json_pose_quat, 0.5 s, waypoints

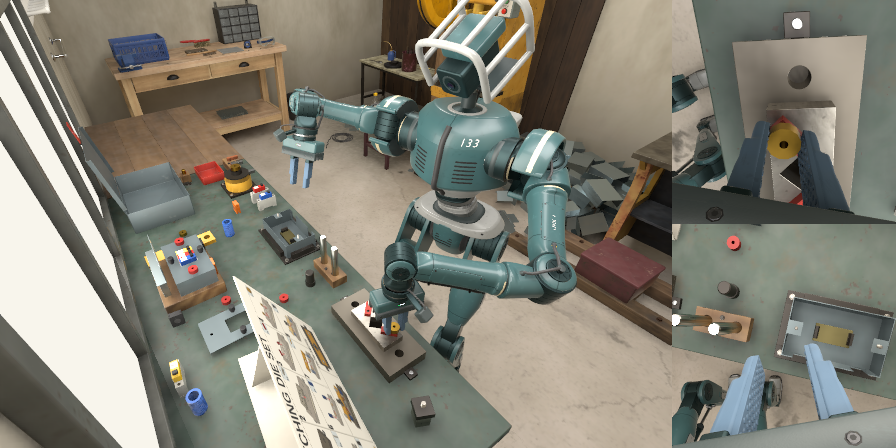R 385 -301 252, 31 6 -95, 16 -99 -1, 34. L 507 118 75, -1 1 -100, 85 -52 -2, 25. Base. Camera 982 382 788, -58 -54 -61, -66 75 -3
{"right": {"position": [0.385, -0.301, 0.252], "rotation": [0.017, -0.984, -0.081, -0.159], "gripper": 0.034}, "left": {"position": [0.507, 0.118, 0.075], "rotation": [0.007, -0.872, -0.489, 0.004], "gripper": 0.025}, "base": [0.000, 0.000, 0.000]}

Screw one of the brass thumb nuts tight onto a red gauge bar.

{"left": {"rotation": [0.003, -1.000, 0.030, 0.006], "gripper": 0.000}}
